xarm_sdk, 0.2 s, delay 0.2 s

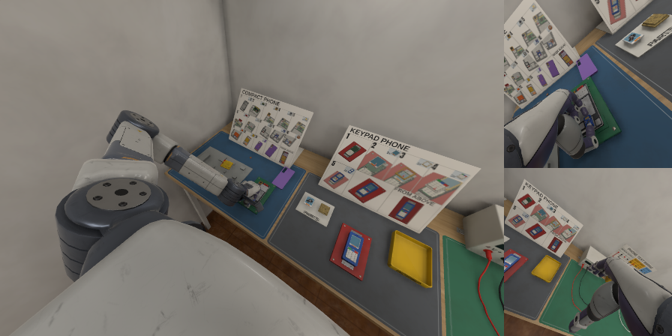R 405 -425 1266, 0 0 -100, 100 0 0, 96, tips 15 -12 123, 21 106 124, 4 106 125, -13 107 122, -28 104 102. L 403 278 870, 0 -1 -100, -100 -7 0, 10, tips 18 -29 107, 18 -64 108, 6 -44 64, -10 -43 57, -22 -41 52. Head 39 50. Camera 110 48 1541, 50 40 -77, 62 -78 0
right.set_servo_cartesian([404.9, -425.0, 1266.0, -180.0, 0.0, 90.1])
right.set_gripper_position(850)
right.move_thumb(14.9, -12.0, 123.1)
right.move_index(21.1, 105.6, 124.2)
right.move_middle(3.9, 106.3, 125.3)
right.move_ring(-12.6, 106.7, 121.6)
right.move_little(-28.1, 104.4, 102.2)
left.set_servo_cartesian([403.2, 277.8, 870.1, 180.0, -0.4, -85.9])
left.set_gripper_position(91)
left.move_thumb(17.7, -28.8, 106.9)
left.move_index(18.0, -63.6, 108.3)
left.move_middle(6.4, -44.4, 64.0)
left.move_ring(-10.5, -42.6, 57.2)
left.move_little(-21.8, -41.1, 52.1)
head.move(38.5, 50.0)

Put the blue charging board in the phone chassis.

right.set_servo_cartesian([404.8, -425.0, 1266.1, -180.0, 0.0, 90.1])
left.set_servo_cartesian([402.7, 278.4, 864.5, 179.9, -1.1, -85.8])
left.set_gripper_position(0)
left.move_thumb(18.0, -31.6, 105.1)
left.move_index(18.7, -59.2, 106.3)
left.move_middle(6.5, -44.4, 64.0)
left.move_ring(-10.7, -42.9, 57.0)
left.move_little(-21.5, -41.0, 52.0)
